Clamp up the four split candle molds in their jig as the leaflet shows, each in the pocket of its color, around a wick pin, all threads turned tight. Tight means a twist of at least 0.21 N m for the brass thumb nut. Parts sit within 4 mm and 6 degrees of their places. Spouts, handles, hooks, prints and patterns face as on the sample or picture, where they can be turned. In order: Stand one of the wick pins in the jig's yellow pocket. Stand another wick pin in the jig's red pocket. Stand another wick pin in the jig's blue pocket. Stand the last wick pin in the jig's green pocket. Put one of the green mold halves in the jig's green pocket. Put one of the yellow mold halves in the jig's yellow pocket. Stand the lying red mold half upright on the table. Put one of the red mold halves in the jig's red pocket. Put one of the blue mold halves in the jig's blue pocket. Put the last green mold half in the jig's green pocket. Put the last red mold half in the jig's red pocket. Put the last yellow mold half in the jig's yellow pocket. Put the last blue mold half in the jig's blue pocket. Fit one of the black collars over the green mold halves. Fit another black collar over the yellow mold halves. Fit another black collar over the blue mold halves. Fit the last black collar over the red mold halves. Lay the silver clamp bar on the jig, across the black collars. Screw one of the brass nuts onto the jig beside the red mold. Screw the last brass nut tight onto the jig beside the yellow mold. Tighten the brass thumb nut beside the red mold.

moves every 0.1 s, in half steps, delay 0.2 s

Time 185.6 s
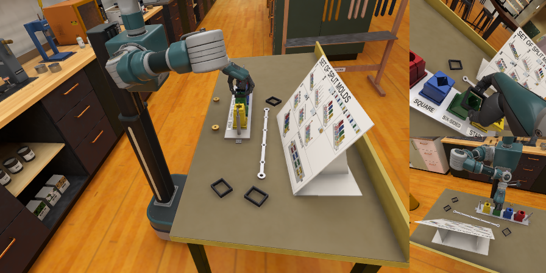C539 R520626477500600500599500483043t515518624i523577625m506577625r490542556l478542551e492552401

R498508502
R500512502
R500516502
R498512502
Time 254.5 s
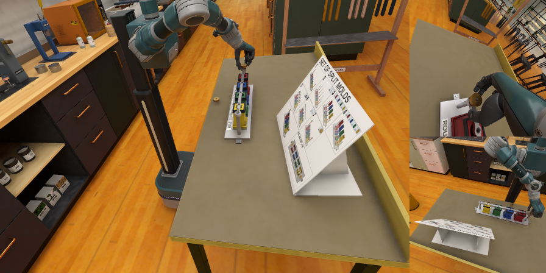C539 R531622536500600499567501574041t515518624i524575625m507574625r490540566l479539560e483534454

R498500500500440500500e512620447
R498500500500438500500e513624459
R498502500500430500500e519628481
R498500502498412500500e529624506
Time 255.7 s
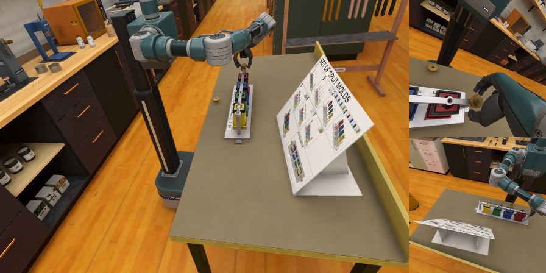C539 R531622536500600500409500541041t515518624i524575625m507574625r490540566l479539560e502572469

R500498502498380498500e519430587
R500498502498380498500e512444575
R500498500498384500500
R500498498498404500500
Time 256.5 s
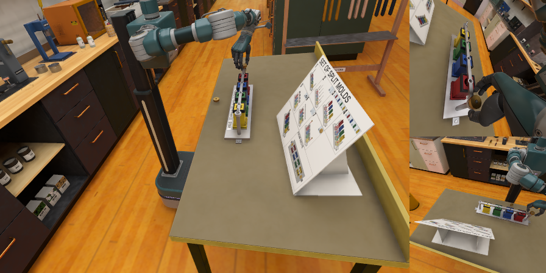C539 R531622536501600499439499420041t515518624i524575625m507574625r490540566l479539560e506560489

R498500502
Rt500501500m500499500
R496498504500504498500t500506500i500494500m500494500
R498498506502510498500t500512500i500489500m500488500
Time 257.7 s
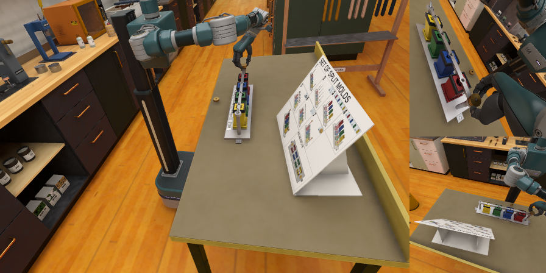C539 R531622538501600499403501475025t513527623i523567625m506566624r490540563l479539557e506566483

R496498498500624500500t503515496i499493498m500493498r500500497l500500498e469502406
R496500498500624500500r500500497l500500498
R496498498500624498500e448490394
R496498500500626498500t505515497r500501498l500501498e442478400
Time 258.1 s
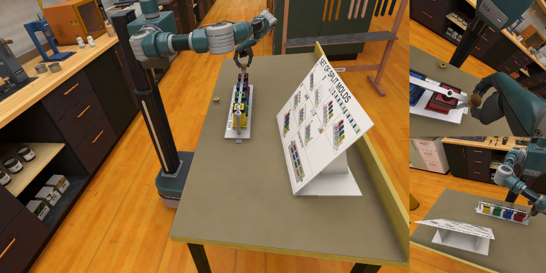C539 R531622537501600499417501556024t512527623i523567624m506566624r491540559l479540553e501567466

R496498500502622498500
R496500500502618500500e442452430
R496500500502606500500r499501499l500501499
R494498502500588498500e464422481
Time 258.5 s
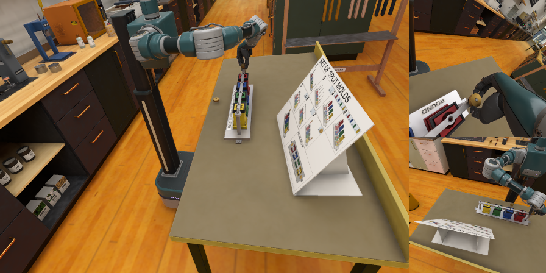C539 R532622537500600499487501599024t513528624i523567624m506566625r491541557l479541552e489561449

R494500502500574498500
R494500502500568498500m499492497r500501499e480398526
R496500502500562500500
R494500502500556500500e490414547
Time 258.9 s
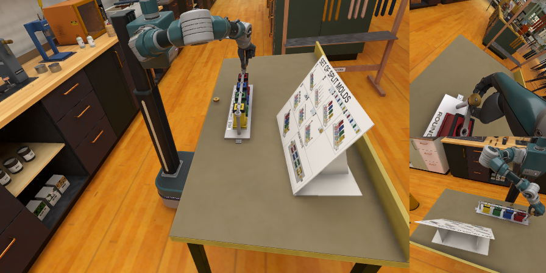C539 R532622536500600499542500591024t514528624i523567625m506566625r490542556l478542551e484544448

R494500502498552500500e496462524
R494500502498550498500e504510498
R496502500498552498500e513546481
R498502500498568498500e523564482
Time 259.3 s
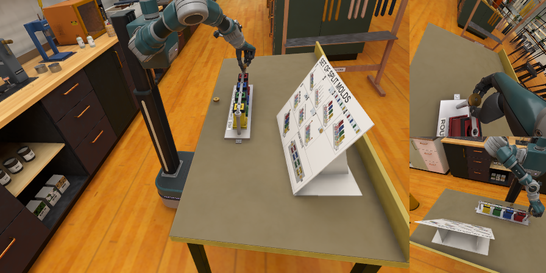C539 R531622536500600499572501569024t514528624i523568625m505566624r490542556l478542551e483534453

R498502500498590498500
R498500500498608498500
R500500500498618498500t501514496i499491498m501494498r500501500e552496582
R502500500498622498500
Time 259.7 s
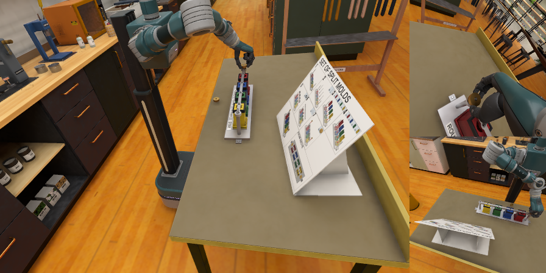C539 R531622536500600500598500519023t516528624i524568625m505564624r490542556l478542551e489543456

R502500500498624498500e552504604
R502500500498626498500e546512603
R500500502498626498500i499494499m500496499e536508600
R500500502498624500500e527512588
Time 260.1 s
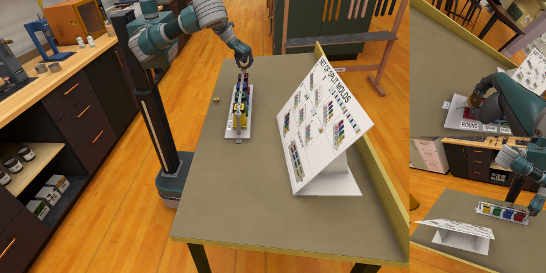C539 R531622536501600500579500439024t514526624i524566624m506563624r490543556l478542551e499543475

R500500502498624500500
R500500502498610500500e523554536
R500500500498582500500t505517496i499495499
R498502500500558500500e497474536
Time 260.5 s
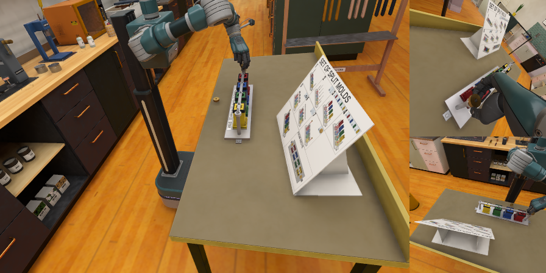C539 R531622537501600499509499400024t512526624i524566625m506564625r490543556l478542551e504549489

R498500500500548500500e472398574
R500500500500548498500e459382593
R500500500500550498500e459412595
R502500500502556500500e463440593
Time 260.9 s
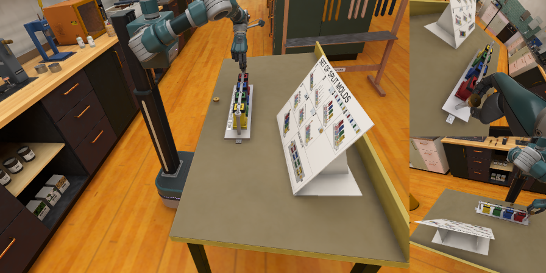C539 R531623537501600499472499404023t513527624i524566625m506564624r490543556l478542551e500537500

R502500500502552500500e470464579
hold
R502500498500510498500t505515496i498493498
hold
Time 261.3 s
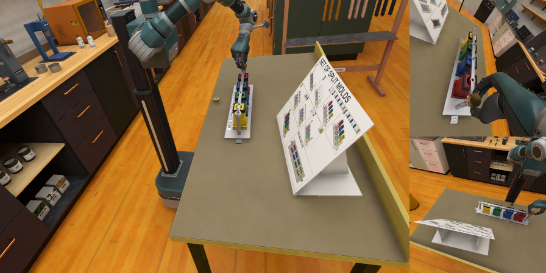C539 R531622537501600499444499417023t513527624i524567625m506565625r490543556l478542551e494528515

hold
R500500498502496500500t505513496i499494498
R500500498502490500500t502505499i500497499m500498499e503502490
R500500498500470500500t499500500i501500500m500501500e504502480
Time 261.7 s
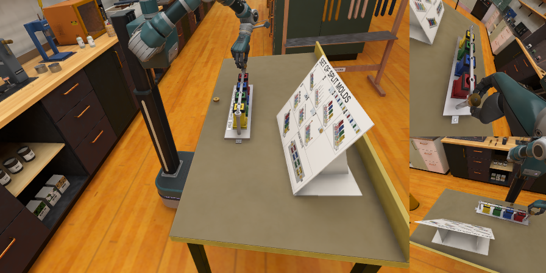C539 R531623537501600499444500417024t513527624i523567625m506565625r490543556l478542551e494528515

R500500496500448500500t499499500i500501500e509506465
R500500496500418500500t500499500i500502500m500502500e514512441
R500500498500396500500t500498500i499503500m500502500e519524414
R498500498500382500500t500496500i500505500m500505500e522540396
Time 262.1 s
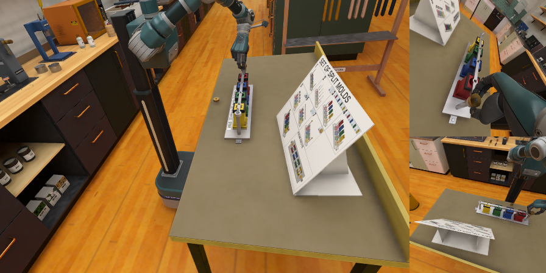C539 R531623537501600499474499404028t513524624i524568625m506567625r490543556l478542551e496529508

R498500498502380500500t500494500i500505500m500507500r500500503l500499501e519548388
R500500500502380498500t501495500r500499504l500498505e502528400
R500498502502382498500t501498500r500498507
R498498502500382498500t501500500l500499503
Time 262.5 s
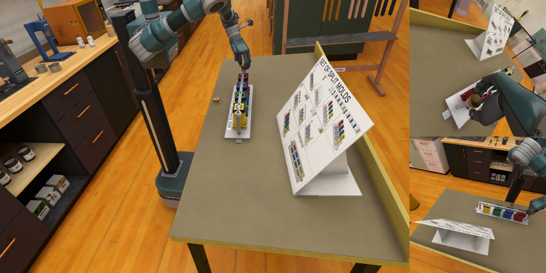C539 R531623536500600500552500415040t514519624i523574625m506573625r490543559l478540553e499536487

R498498502500382498500t501500500r500500503l501499503e465490406
R500500500500380500500r500500502l501499503
R500500500500382500500r500500502e454504399
R500500500500386500500l500500502
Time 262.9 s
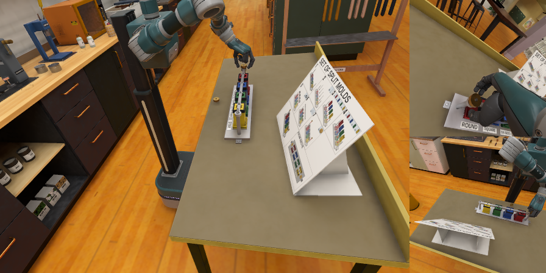C539 R531622537500600499598500481040t515519624i524574625m506574625r490541564l479539557e492534469

R498500502502392500500r500499501e457502431
R500500502502410500500
R502498502502430500500
R502498502500442500500
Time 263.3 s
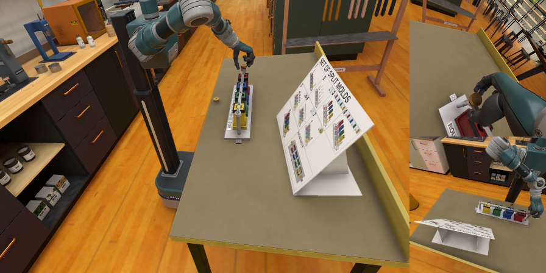C539 R531623536500600499586500552040t515519624i524574625m506574625r490540566l479539559e484535455

R502498502500448500500
R500500502500448500500e500532476
R500500502500444500500e506586449
R498502500500438500500e512624441
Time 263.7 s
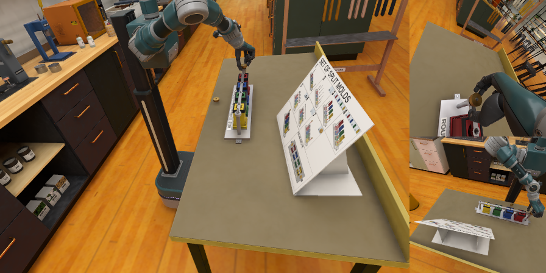C539 R531622536500600499560501580040t515519624i523574625m506574625r490540566l479539559e483534453

R498500500500436500500e513628455
R498500502500430500500e518628479
R498500502500414500500e529624506
R498502502500398500500
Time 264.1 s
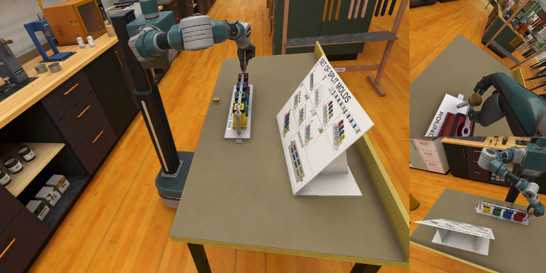C539 R531622536500600499521501598041t515519624i524574625m506574625r490540566l479539559e485558445

R498500502500386500500
R498498504500382500500
R498498504500380500500e557512592
R498500504498380500500e554492600
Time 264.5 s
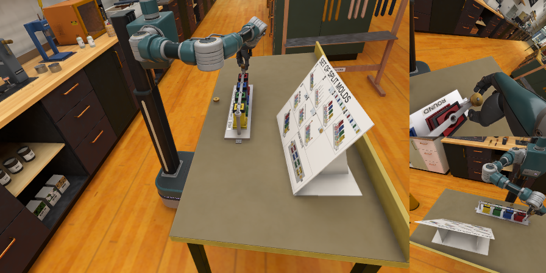C539 R531622536501600499450501586041t515519624i524574625m506574625r490540566l479539559e494573454

R498498502498378500500e548482605
R498498502498378500500e538480599
R498500502498378498500e532456598
R500500502498380498500e519434587
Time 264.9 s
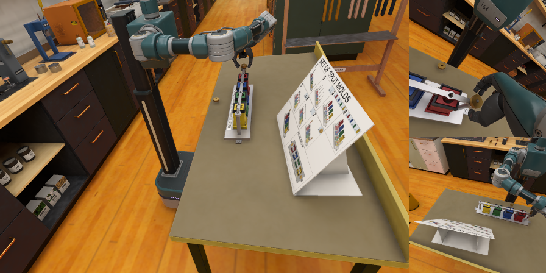C539 R531622537500600500402500521041t515519624i524574625m506574625r490540566l479539559e504571473

R500498502498380498500e512436577
R498498500498386500500
R498498500498406500500
R500498500498432498500
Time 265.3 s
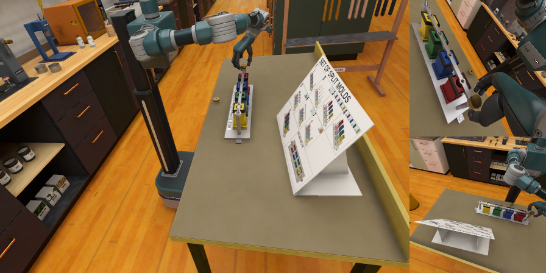C539 R531622537500600499418500443041t515519624i524574625m506574625r490540566l479539559e506561488

R500500500500462498500
hold
hold
hold
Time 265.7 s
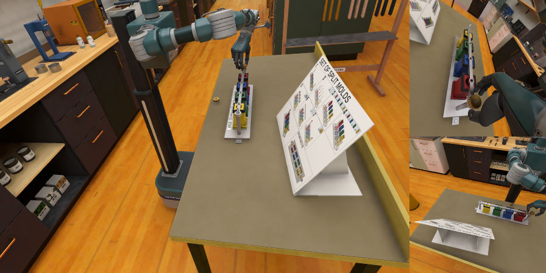C539 R531622536501600499440500420041t515519624i524574625m506574625r490540566l479539559e506560489

R498498504500508500500t500503500i500498500m500498500
R498498506500514500500t500509500i500492500m500492500
R498500506500524500500t500512500i500489500m500489500
R498500504500536500500t500511500i500489500m500489500
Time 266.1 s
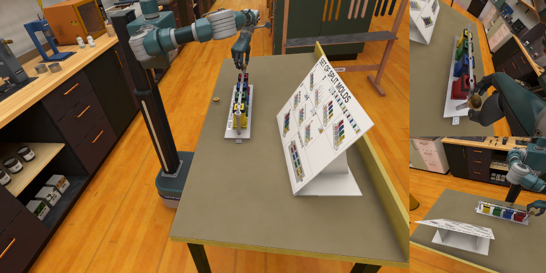C539 R531622537501600499437500423034t515522624i524572625m506571625r490540566l479539559e507560489

R498500500500554500500t500501499i500501500m500502500
R498500500502570500500t501507497i499499498m500500498r500500498l500501498
R498502500500592500500t503514496i499496498m500497497r500500497l501500497
R498500500500610500500t503515496i499494498m500495498l501501497
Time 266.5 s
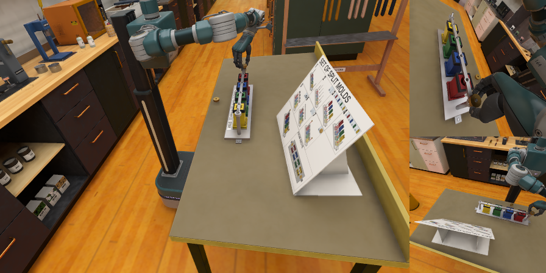C539 R531622537501600500414501449027t514526624i524568625m506567625r490540565l479539559e507564487

R496498498500622500500t504515496i499492498m500493498r500500497l501501497e482512425
R496498498500626500500r500500497
R496498500500626500500t504515496r500500497l500500498e467502404
R496498500500624500500r500500497l500500498
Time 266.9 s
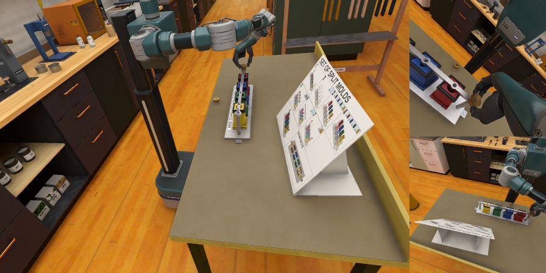C539 R531622537501600499403501526024t514527624i524567625m507566624r490540561l479540555e504567474

R496498498500624498500t504516496l500500498e446488396
R496498500500624498500r500501497l500501498e440472404
R496498500502620500500
R496500500502616500500e445444440
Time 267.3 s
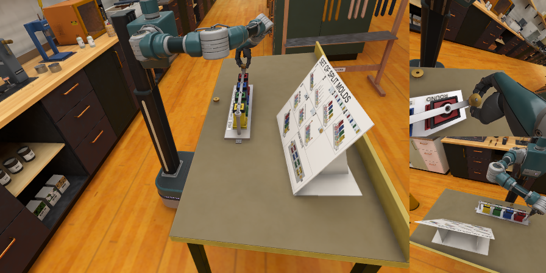C539 R532622537501600498456502590024t514527624i524567625m507566624r491540558l479540552e494564454

R496500500502600500500t505516496m499494498r499501499l500501499
R494498502500582498500
R494498502500570498500e477410510
R496498504500566498500t505515496i499491498r500502499
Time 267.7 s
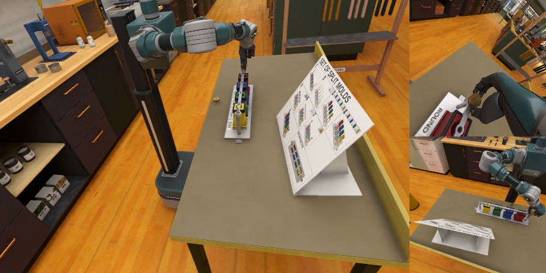C539 R532623537500600500525500597024t514528624i524568625m506566624r490542557l478542551e485552446

R496500504500560498500
R494500502498554500500e493434539
R494500502498550500500e501488510
R496500500498550500500e507532483
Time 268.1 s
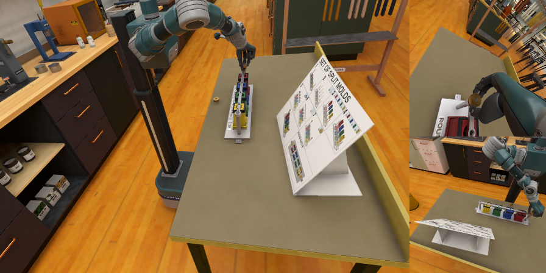C539 R531623536500600500562500578024t515527624i524567625m506566624r490543556l478542551e483533454

R496502500498556498500e516560477
R496502500498576498500e528562494
R498500500498598498500
R500500500498612498500t502514496
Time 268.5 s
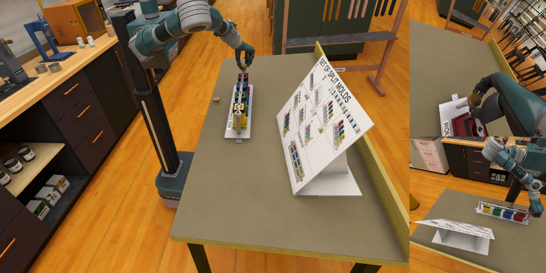C539 R531623536500600500588500547024t516528624i524568625m506566624r490543556l478542551e485542451

R500500502498620498500e555496592
R502500500498624498500
R502500500496626498500e550506608
R500500502498626500500t501516496i498493498m500497499e540506603
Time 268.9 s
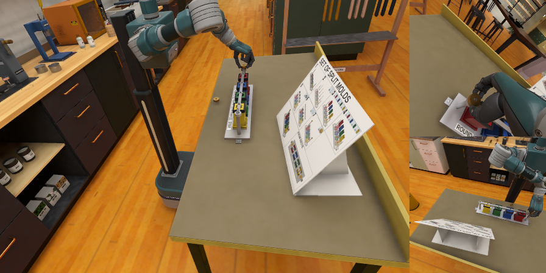C539 R531623536501600500595499469024t516526624i524566625m506564624r490543556l478542551e496543467

R500500502498624500500e531506596
R500500502498624500500
R500500502498622500500t504518495e526550554
R500500500498598500500e520556529
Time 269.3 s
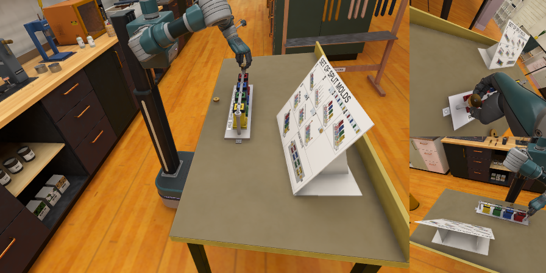C539 R531623537501600500539500408024t513526624i523566625m506565624r490543556l478542551e502546485

R500500500498568500500e510524521
R498500500498548500500e488442547
R498500500500544500500e470390577
R498498500500544498500e461390589
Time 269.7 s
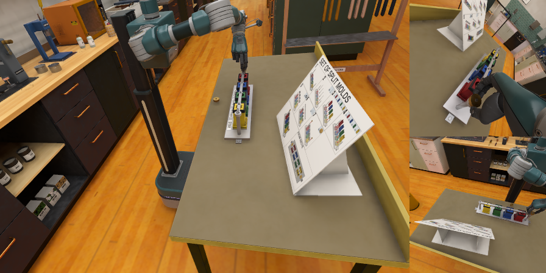C539 R531623537501600499486499401024t513527624i523566625m506565624r490543556l478542551e504548492

R500498500502546500500e463420587
R500500498502552500500e465444587
R500498498502550500500e470464579
R500498500500532498500
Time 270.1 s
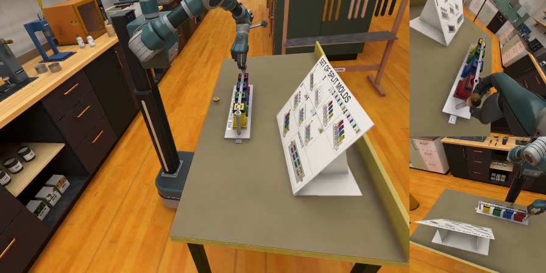C539 R531623537501600499455500411024t514527624i523567625m506565624r490543556l478542551e497530509

Rt504516496i499492498
R500498498500502500500t504512498i499493499m500497499
Rt503510498
Rt504512497i499493498m500496499
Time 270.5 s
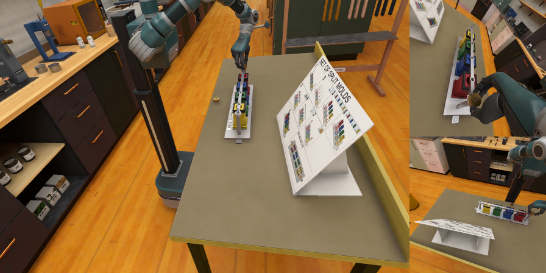C539 R531623537501600499443500418024t514527624i523567625m506566624r490543556l478542551e494528515

Rt503513497i499493498
R500500498500498500500t502506499i500497499m500498499
R500500498500494500500t500499500i500501500m500501500
R498500498500476500500t500499500i500501500e505502484
R498500498500456500500t500498500i500502500m500502500e508502467
R498500498500428500500t500498500i500502500m500503500e514508445
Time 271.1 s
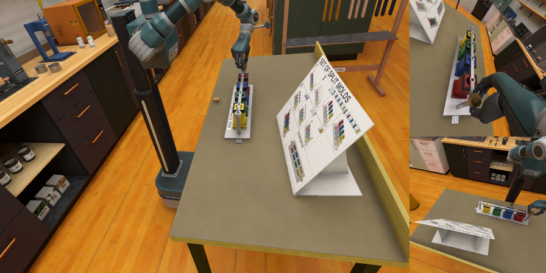C539 R531623537501600499445499416027t514526624i524568625m506567625r490543556l478542551e495528514

R498500498500402500500t500497500i500504500m500504500e518518422
R496500500500384500500t500494500i500505500m500506500r500498504l500498504e520534400
R498500498500380500500r500499503l500499503e521550388
R500498500502382498500t501497500r500498506l501498506e508536395
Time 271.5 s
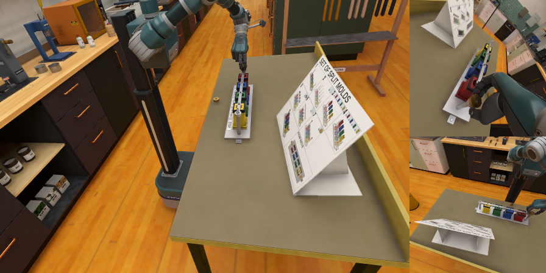C539 R531623537500600499497499400033t514522624i524572625m506570625r490543556l478542551e498531500

R502498500502382498500m501501501
R500498502500382498500r500500504l500500503
R498500502500380498500r500500502l500500502
R498500502500380500500r500500502l500500502e467522384
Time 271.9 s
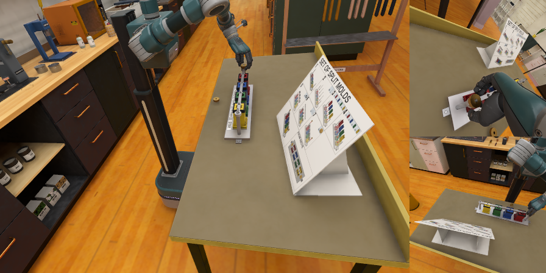C539 R531623536500600500572500430041t515519624i524575625m506574625r490541562l479539557e497535481

R500500500500380500500
R500500500500386500500m500501500r500500502e454524395
R500500500500392500500r500499501
R500500502502404500500r500499501e460498445
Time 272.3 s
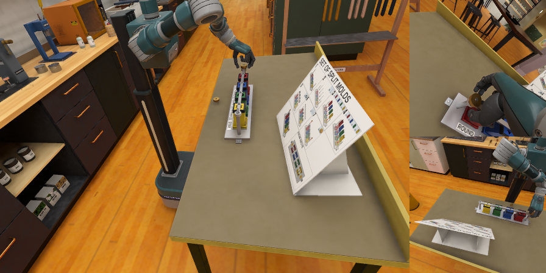C539 R531623536500600499600500506041t515518624i524575625m507574626r490541565l478539559e489539459

R502498502502422500500
R500498502502436500500
R500500502500442502500
R502500502500444500500e498530478
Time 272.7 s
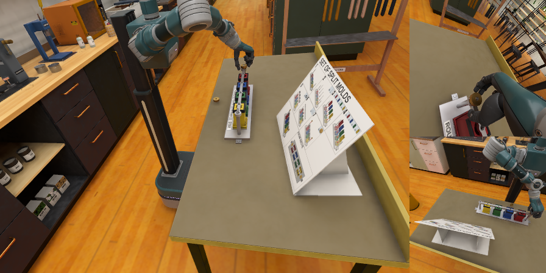C539 R531623536500600499578500563041t515518624i524575625m507575626r490540566l478539559e483537452

R502500502500442500500e505578460
R500502500500440500500e508612453
R498500498500438500500e512618467
R498500502500430500500e517620485
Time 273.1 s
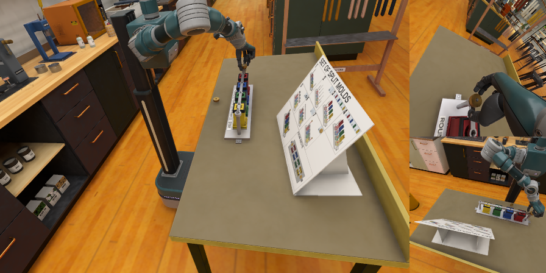C539 R531623536500600499548501588041t515518624i524575625m507575626r490540566l478539559e484549446

R498500502500412500500e529618512
R498502502500396500500
R498500504500386500500
R498498504500382500500
